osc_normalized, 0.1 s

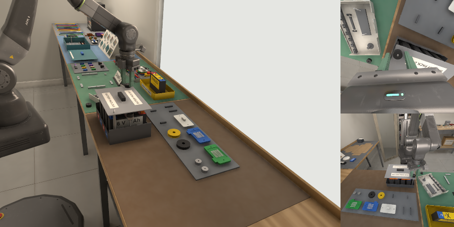R 540 -107 1008, 0 0 -100, 19 -98 0, 40. Base. Camera -27 -1010 1433, 60 64 -48, 75 -66 8

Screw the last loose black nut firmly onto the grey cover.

[-0.071, 0.079, 0.026, 0.004, -0.004, 0.204, 0.27, 0.000, 0.000, 0.000]
